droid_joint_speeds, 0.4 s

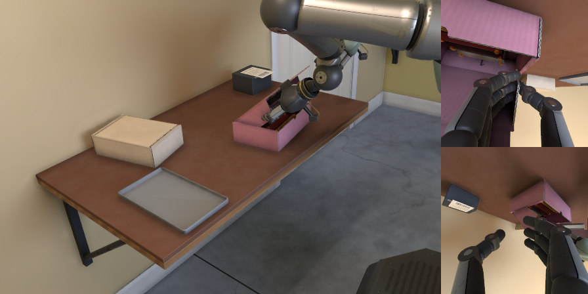R joints 107 79 -122 140 -27 -28 -3, 508 -200 180, 68 39 -62, -62 76 -20, 32, tips 0 -26 145, 23 23 146, 0 24 146, -23 24 146. L joints 103 19 -124 123 -71 -55 113, 565 100 112, 78 0 -62, -8 99 -9, 0, tips 0 11 144, 23 1 142, 0 -4 145, -23 -6 146. Torso joints 656. Base. Camera 16 1176 695, 49 -72 -49, -85 -52 -8

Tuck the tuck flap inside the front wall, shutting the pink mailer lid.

[0.11, 0.16, 0.15, -0.07, -0.01, 0.55, -0.68, 0.74, 0.000, 0.000, 0.000, 0.000, 0.000, 0.000, 0.000, 0.000, 0.000, 0.000, 0.000, 0.000, 0.00, 0.00, 0.00, 0.00, 0.00, 0.00, 0.00, 1.00, 0.000, 0.000, 0.000, 0.000, 0.000, 0.000, 0.000, 0.000, 0.000, 0.000, 0.000, 0.000, 0.000, 0.000, 0.000, 0.000]
